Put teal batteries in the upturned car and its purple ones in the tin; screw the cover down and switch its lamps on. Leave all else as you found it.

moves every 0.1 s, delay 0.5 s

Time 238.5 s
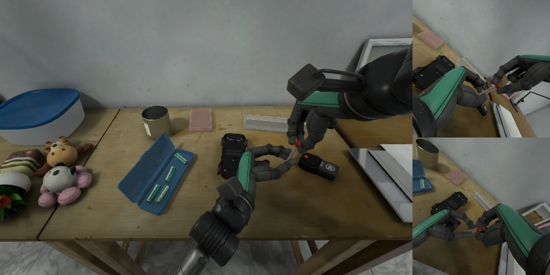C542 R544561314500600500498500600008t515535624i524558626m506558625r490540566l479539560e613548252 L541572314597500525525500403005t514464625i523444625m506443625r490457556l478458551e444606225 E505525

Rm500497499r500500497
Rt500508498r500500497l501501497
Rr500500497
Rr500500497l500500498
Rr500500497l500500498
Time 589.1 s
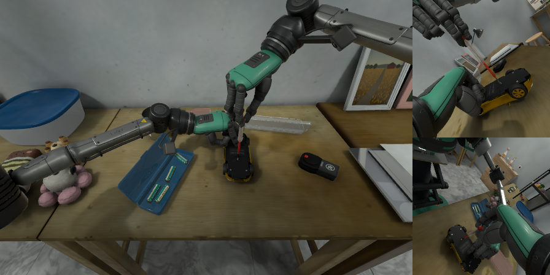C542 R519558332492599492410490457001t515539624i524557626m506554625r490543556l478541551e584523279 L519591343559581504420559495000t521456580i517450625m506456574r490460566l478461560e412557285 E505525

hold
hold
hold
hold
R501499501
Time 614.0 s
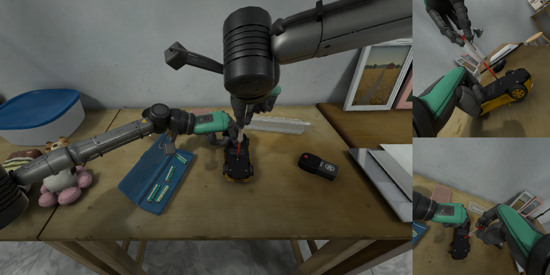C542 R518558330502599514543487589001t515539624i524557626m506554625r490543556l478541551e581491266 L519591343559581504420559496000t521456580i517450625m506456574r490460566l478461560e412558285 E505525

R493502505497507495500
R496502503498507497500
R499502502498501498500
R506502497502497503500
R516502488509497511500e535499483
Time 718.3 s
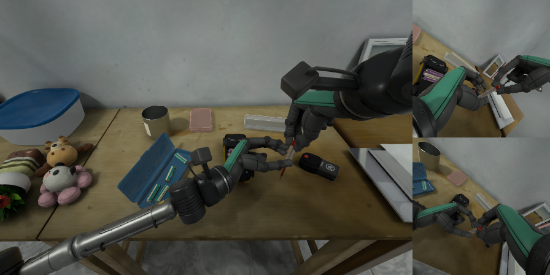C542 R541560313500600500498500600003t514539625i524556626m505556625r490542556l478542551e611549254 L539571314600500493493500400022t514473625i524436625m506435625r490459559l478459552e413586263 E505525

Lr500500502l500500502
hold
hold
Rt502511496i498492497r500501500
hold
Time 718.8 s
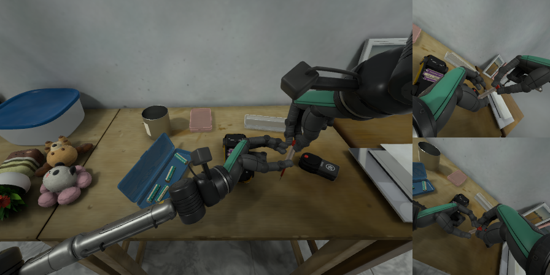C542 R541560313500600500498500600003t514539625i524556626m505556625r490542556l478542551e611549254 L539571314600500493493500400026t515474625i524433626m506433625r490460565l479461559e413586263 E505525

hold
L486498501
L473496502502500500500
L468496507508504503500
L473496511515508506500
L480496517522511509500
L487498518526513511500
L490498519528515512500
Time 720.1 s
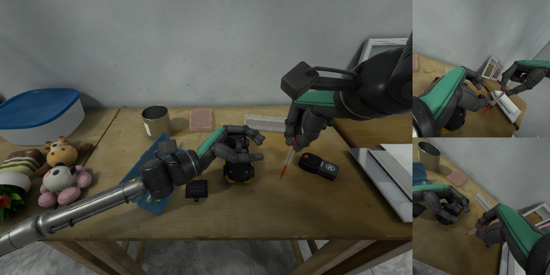C542 R541560313500600500498500600003t515538624i524556626m505556625r490543556l478542551e611549254 L526571320597515482478526406026t515474625i524433626m506433625r490460566l478461560e400573266 E505525

L493497516528515512500
L493499515528515512500
L493498515527514512500
L494499515527514511500
L493498515528514511500
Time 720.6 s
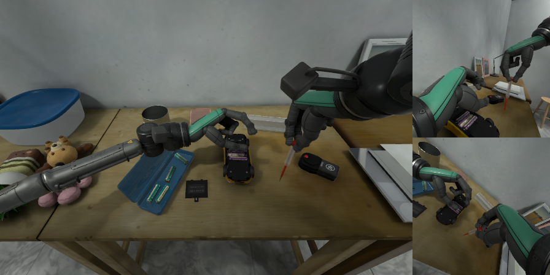C542 R541560313500600500498500600003t515538624i524556626m505556625r490543556l478542551e611549254 L522572329585545473449558437026t515474625i524433626m506433625r490460566l478461560e402562276 E505525

L494499513526513511500
L496499508517508508500
hold
hold
hold
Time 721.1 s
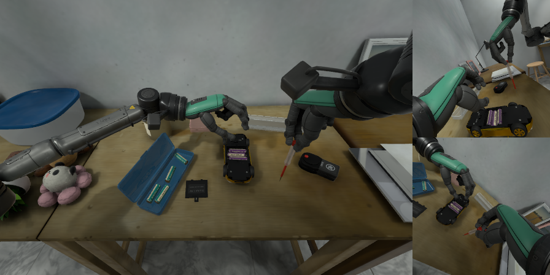C542 R541560313500600500498500600003t515538624i524556626m505556625r490543556l478542551e611549254 L518572337568571482426566484026t515474625i524433626m506433625r490460566l478461560e410554284 E505525

Lt504498500i500496500m500499501
Lt528485497i502477500m500486504r500500505l500500501
Lt547466484i503452492m500460503r499493531l500500514
Lt544449468i502439478m499433488r494453553l493478540
Lt518443458i500455476m498439479r494408532l482435536
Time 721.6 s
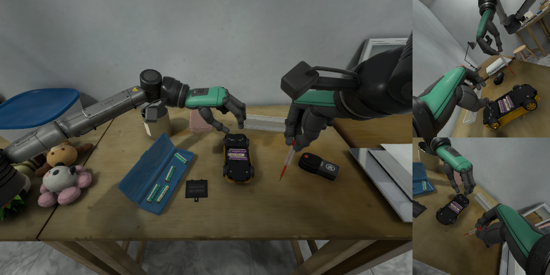C542 R541560313500600500498500600003t515538624i524556626m505556625r490543556l478542551e611549254 L516573341558581493420559510026t515474625i524433626m506433625r490460566l478461560e414550287 E505525

Lt493454463i500478484m498459476r494411499l481424510
Lt490477480i500491491l489446487
Lt494494496i499500500m500495495r500486491l498481489
Lt500508507i493522518m499520513r500506504
Lt493522514i490555528m499573518r502544517l502518509
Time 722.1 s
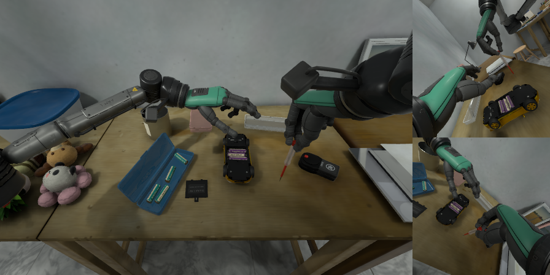C542 R541560313500600500498500600003t515538624i524556626m505556625r490543556l478542551e611549254 L516573341558581493420559509042t569432602i527374612m506375623r488433616l476451593e414550287 E505525

Lt482534512i493579520m501599484r505585496l510559508
Lt469541500i498562506m503576455r506582459l516573479
Lt471535495i500533497m502531456r505546447l513552461
Lt482519493i500509498m501505480r502511467l509516466
Lt492507495m500501494l503502487
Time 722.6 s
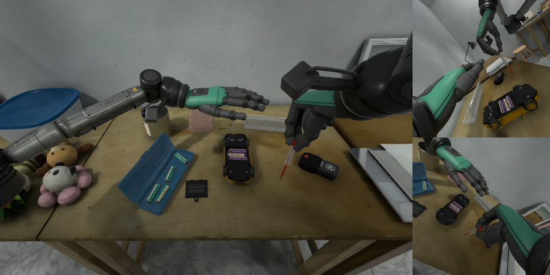C542 R541560313500600500498500600003t515538624i524556626m505556625r490543556l478542551e611549254 L516573341558581493420559509019t560404581i522374613m504364616r483369609l460384592e414550287 E505525

Lt497502497i500502499m500500498l501500494
R498493502499502500500 L501504501t498503499i501505499r500500499
R496482506500505500500 L502511503500501500500t498503499i501504499
R491477512500507500500e485486523 L504517504
R487480516500508499500e483480525 L505519504
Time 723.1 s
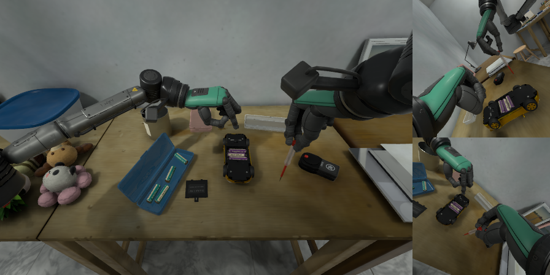C542 R541560313500600500498500600003t515538624i524556626m505556625r490543556l478542551e611549254 L516573341558581493420559509000t524452583i516447626m506456576r490460567l477461564e414550287 E505525

R484488517500508498500e483479523 L505519504
R482495517500506498500e483481520 L504519505
R482500518500505498500t501511497i498492496m501496498e483485518 L504519504
R482502518501505498500e481488517 L504519504
R481502518501506498500e481486516 L504514504
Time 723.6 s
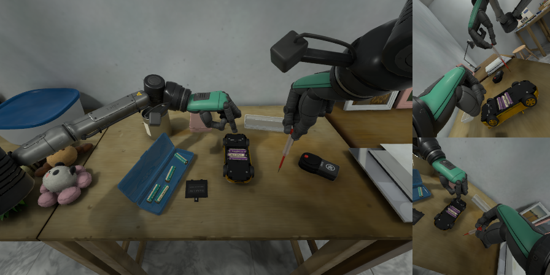C542 R539554317500600500505500600003t515538624i524556626m505556625r490543556l478542551e608547259 L517578342558581492420559510000t521455580i517451625m506456575r490460566l478461560e416552288 E505525

R481501518501506498500e480486515 L502507502501501500500
R481502518500505498500e478490515
R481502517500505498500 L500499500500500500500
R485501514501504498500 L500499500
hold
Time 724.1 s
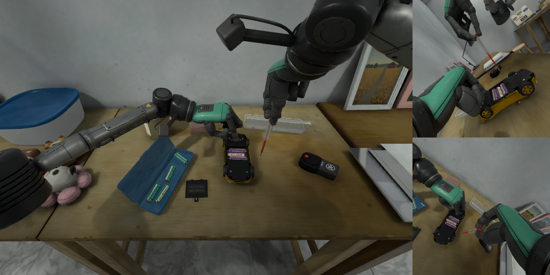C542 R530552326504600500516500599003t514538625i524555625m507557625r490543556l478542551e599538269 L519587345558581492420559510000t521455580i517452625m506456575r490460566l478461560e421556288 E505525

hold
hold
hold
hold
L499502500
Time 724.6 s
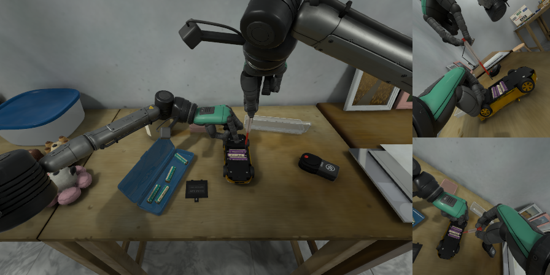C542 R522553334508600499524499597003t514538625i524555625m507557625r490543556l478542551e588533277 L519589345558581492420559511000t521455580i517452625m506456575r490460566l478461560e423557289 E505525

L500504500
R500500500 L500505499
L500505500
L500505500
L500505500i500501500
Rt503512496 L500499500
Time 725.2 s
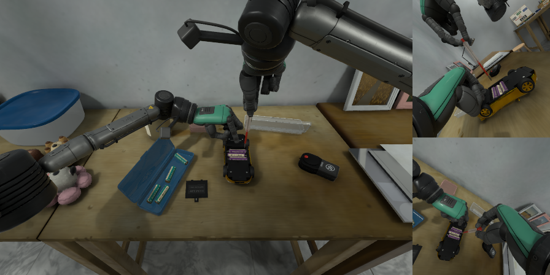C542 R522553334507600500524498597003t514538625i524555625m507557625r490543556l478542551e587533277 L519589345558581492420559511000t521455580i517452625m506456575r490460566l478461560e422557289 E505525

hold
hold
hold
hold
Li499500500
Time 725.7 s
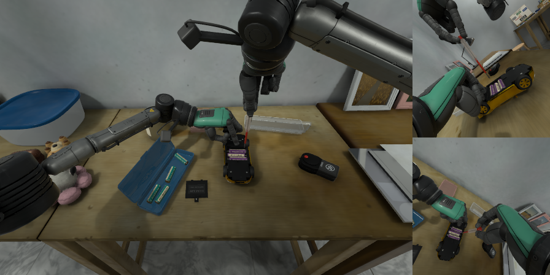C542 R522554334507600500524498597003t514538625i524555625m507557625r490543556l478542551e587533277 L519591345559581492420559511000t521455580i517451625m506456575r490460566l478461560e423558289 E505525

hold
L500502499
L500503499
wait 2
R500502500499493499500
R500504500498487498500
R500505500497483498500
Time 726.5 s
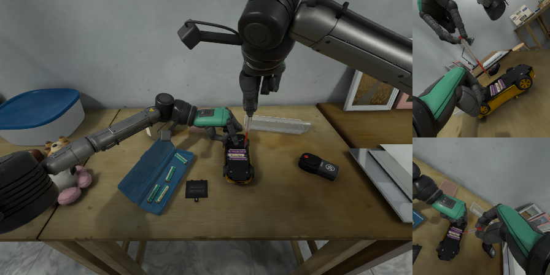C542 R522554334507600500524498597003t515538625i524556625m507557625r490543556l478542551e587533277 L519591345558581492420559511000t521456580i517452625m506456575r490460566l478461560e423558289 E505525

R500504500497483498500
R500504500497483498500 Li500502499
R500504500497483498500
R500505500497483498500
R500505500498484498500 Li500503499
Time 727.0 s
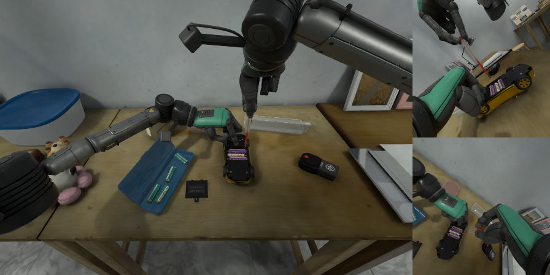C542 R522554334509600499515499599003t515538625i524556625m507557625r490543556l478542551e588534277 L519591345559581492420559511000t521456580i517451625m506456575r490460566l478461560e423558289 E505525

R500503500499490499500 Li500504499
L500502500i500503499
Rt502511496i498493498m499495498
Li500502499
Li500501500
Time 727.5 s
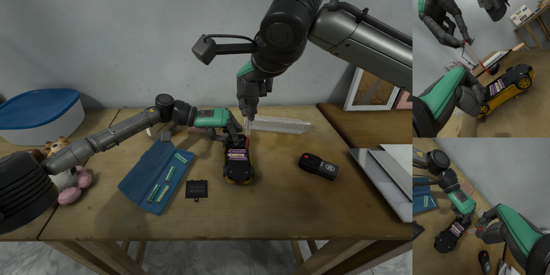C542 R522557334513599497486505599003t515538625i524556625m507557625r490543556l478542551e592536275 L519591345559581492420559511000t521456580i517451625m506456575r490460566l478461560e423558289 E505525

R501501500500500501500 Li499500500
R502502500499500502500
R502504500
R501504501 Li500501500
R500504500
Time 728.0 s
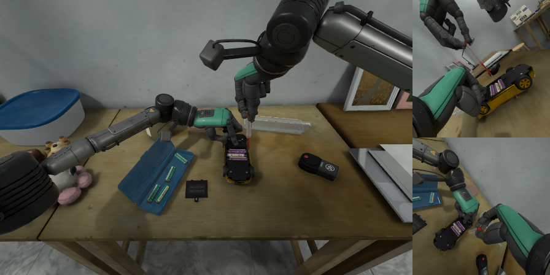C542 R522558334514599497477506597003t515539624i523556626m506557625r490543556l478542551e592536274 L519591345559581492420559511000t521456580i517453624m506456575r490460566l478461560e423558289 E505525

hold
Li500502499
hold
Li500503499
R501503500500500501500
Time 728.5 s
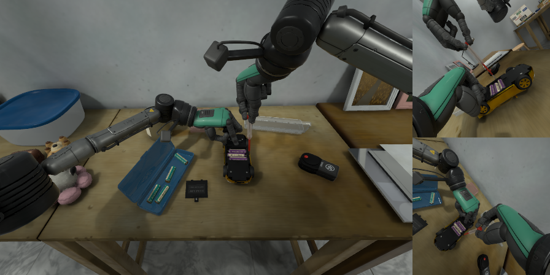C542 R523559335512599497477506597003t515539624i523556626m506556625r490543556l478542551e593537274 L519591345559581492420559511000t521456580i517452625m506456575r490460566l478461560e423558289 E505525

R502504499502500503500 Li500501500
R504505497504500505500 Li500503499
R504505496503500504500
R504505495501500503500 L501502500
Li500503499
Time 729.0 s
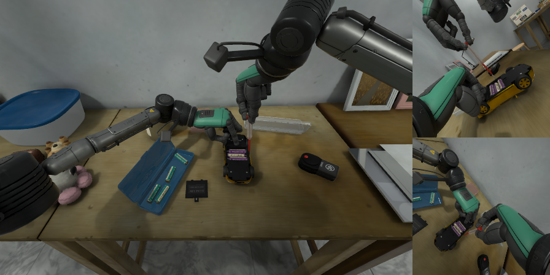C542 R523559335512599497477506597003t515539624i523556626m506556625r490543556l478542551e593538274 L519591345559581492420559511000t521456580i517451625m506456575r490460566l478461560e423558289 E505525

Rt501510497i499492497
hold
hold
R500503500
R500500500e501496500
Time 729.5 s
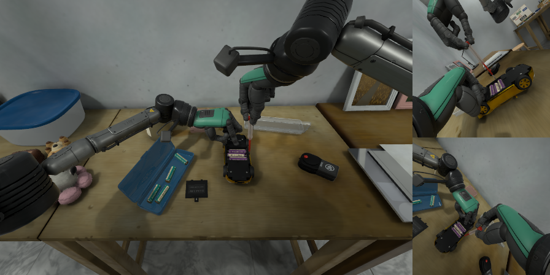C542 R524559333506600502477500597003t515539624i523556626m506556625r490543556l478542551e597540271 L519591345559581492420559511000t521456580i517452625m506456575r490460566l478461560e423558289 E505525

R501497500499500500500
R501496500
R500496500
hold
hold
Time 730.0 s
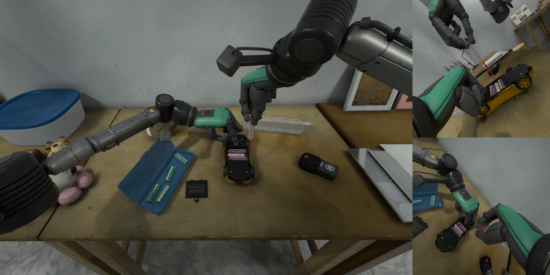C542 R524559333506600502477500597002t515538624i524555625m506556625r490543556l478542551e598540270 L519591345559581492420559511000t521456580i517452625m506456575r490460566l478461560e423558289 E505525

hold
hold
hold
R500500501
hold
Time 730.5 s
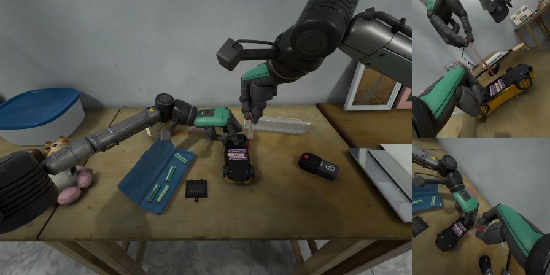C542 R524557333506600501477501597003t515538624i524555625m506556625r490543556l478542551e598538270 L519591345559581492420559511000t521456580i517452624m506456575r490460566l478461560e423558289 E505525

hold
Li500502499
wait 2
R499502503 Li499500500
R497502505 Li500501500
R497502504 Li500499500
Li500501500
hold
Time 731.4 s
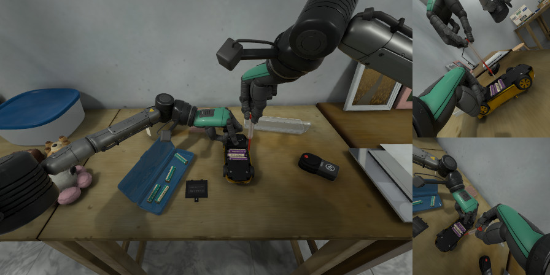C542 R524557333506600501477501597003t515538624i524555625m506556625r490543556l478542551e598538270 L519591345559581492420559511000t521456580i517453624m506456575r490460566l478461560e423558289 E505525

Li500503499
Rt500511496m500496498
R501502501
R501505501499500501500
R501505501
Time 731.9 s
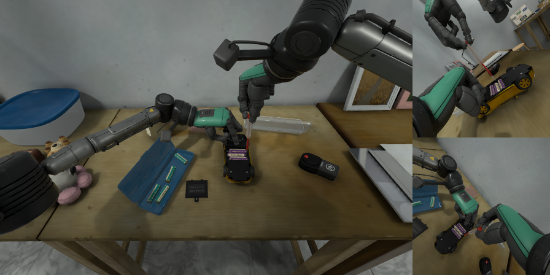C542 R523558334506600501477501597003t515538624i524555625m506556625r490543556l478542551e597538271 L519591345559581492420559511000t521456580i517452625m506456575r490460566l478461560e423558289 E505525

hold
Li500503499
R500500500
hold
hold
R502501498501500500500 Li500502499
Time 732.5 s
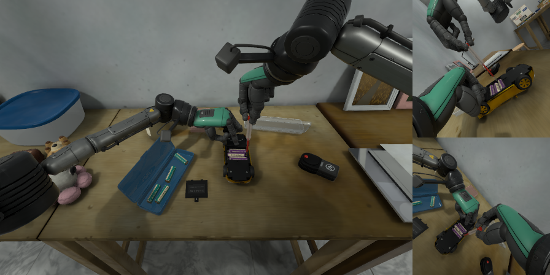C542 R523559334505600500477501597003t514538624i524555625m506556625r490543556l478542551e597539271 L519591345559581492420559511000t521456580i517452625m506456575r490460566l478461560e423558289 E505525

R503502495
R502501496501500500500
R501500498 Li500502500
Li500501500
Li500503499
Rt502511497
R501502500500500501500
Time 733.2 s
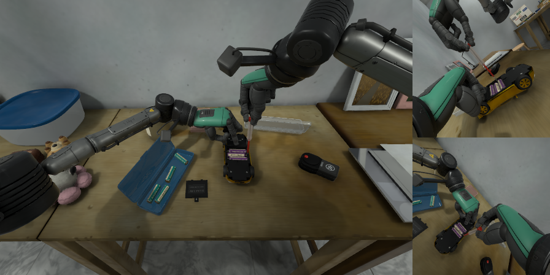C542 R524560334505600501477500597003t514538624i524555625m506556625r490543556l478542551e598539270 L519591345559581492420559511000t521456580i517452624m506456575r490460566l478461560e423558289 E505525

R503504500500500502500
R503505501
hold
hold
R500501500
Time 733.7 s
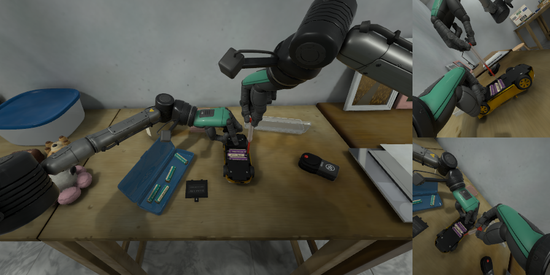C542 R524560333505600501477500597003t514538624i524555625m506556625r490543556l478542551e599540269 L519591345559581492420559511000t521456580i517452625m506456575r490460566l478461560e423558289 E505525

Li500502499
R501501500500500501500
R505502500500500504500
R509502500500500507500 Li500501500
R512502500499499509500 Li500501500
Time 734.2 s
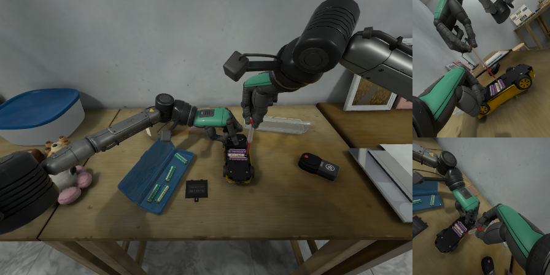C542 R525561333503600501477499597003t514538625i524555625m506556625r490543556l478542551e600541268 L519591345559581492420559511000t521456580i517452624m506456575r490460566l478461560e423558289 E505525

R512503500499499509500 Li500502499
R512503500499500509500 Li500503499
R511502500500500509500
R511502501500500510500
R512502500499500510500
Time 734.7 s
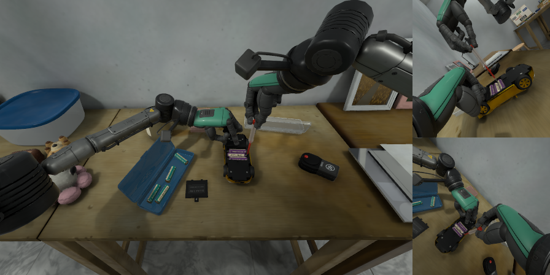C542 R527561333497600502477498597003t514538625i524555625m506556625r490543556l478542551e602542266 L519591345559581492420559511000t521456580i517451625m506456575r490460566l478461560e423558289 E505525

R512501500499500509500
R512501500500500509500
R511501500501500509500
R512500499501500509500
R512500499500500509500
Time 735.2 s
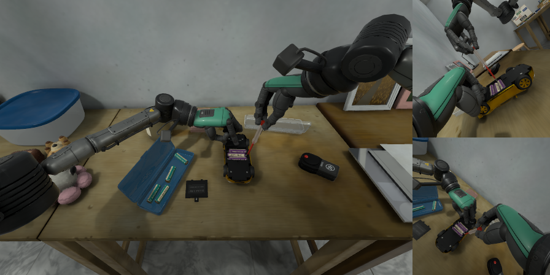C542 R532562333481598501476494597003t514538625i524555625m506556625r490543556l478542551e609545258 L519591345559581492420559511000t521456580i517452625m506456575r490460566l478461560e423558289 E505525

R511502500500500509500
R511503500500499509500
R511502500501499509500
R511501500501500508500
R509498500500500507500
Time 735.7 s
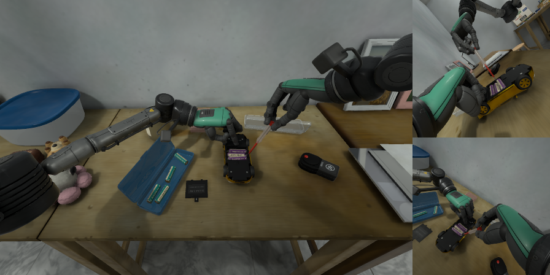C542 R537563333465594502478490597003t514538625i524555625m506556625r490543556l478542551e614547250 L519591345559581492420559511000t521456580i517452625m506456575r490460566l478461560e423558289 E505525

R506494500500500504500
R504493500500500502500
R501494500
hold
hold
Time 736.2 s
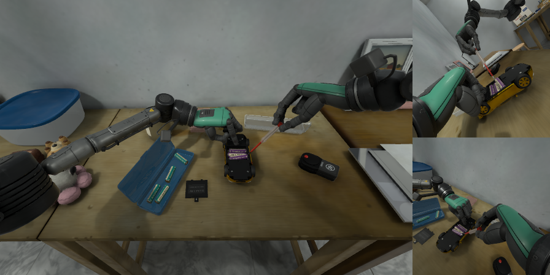C542 R542563332452588502479486597003t514538625i524555625m506556625r490543556l478542551e618548242 L519591345559581492420559511000t521456580i517452625m506456575r490460566l478461560e423558288 E505525

hold
R487494504499500490500e491495521
R475489508499500481500
R468485511499500475500
R469489510499500476500 Li500502499
R472493507499500478500
